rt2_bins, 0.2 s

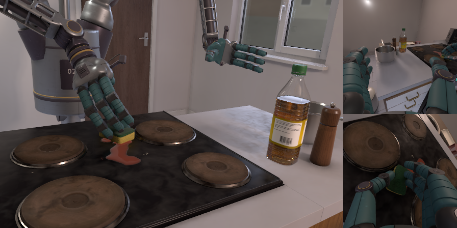R 790 -31 42, 66 25 -71, 67 -63 40, 30, tips 0 -32 232, 37 26 235, 0 26 235, -37 31 235. L 623 568 201, 93 -36 -7, -36 -93 3, 202, tips 0 120 232, 37 -117 234, 0 -117 234, -37 -117 234. Camera 1601 -363 371, -80 51 -31, 52 85 6

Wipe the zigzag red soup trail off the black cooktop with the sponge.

0 149 125 128 129 126 128 220 128 128 128 128 128 128 128 128 128 128 128 128 128 128 128 128 128 128 0 128 128 128 128 128 128 128 128 128 128 128 128
